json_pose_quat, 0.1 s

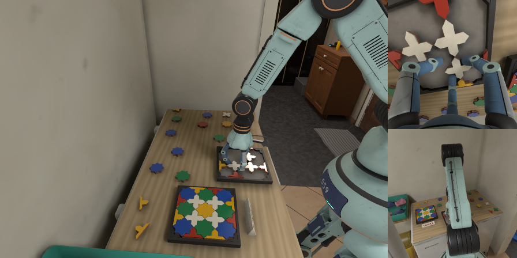R 407 -100 43, 1 1 -100, 70 72 2, 43, tips 0 -29 147, 26 15 147, -26 15 147. Base. Camera 513 549 591, 8 -85 -52, -100 -8 -1
{"arm": {"position": [0.407, -0.100, 0.043], "rotation": [0.004, 0.376, 0.926, 0.008], "gripper": 0.043, "thumb": [0.000, -0.029, 0.147], "index": [0.026, 0.015, 0.147], "middle": [-0.026, 0.015, 0.147]}, "base": [0.000, 0.000, 0.000]}

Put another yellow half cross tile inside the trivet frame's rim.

{"arm": {"position": [0.408, -0.099, 0.046], "rotation": [0.005, 0.378, 0.926, 0.010], "thumb": [0.000, -0.030, 0.147]}}
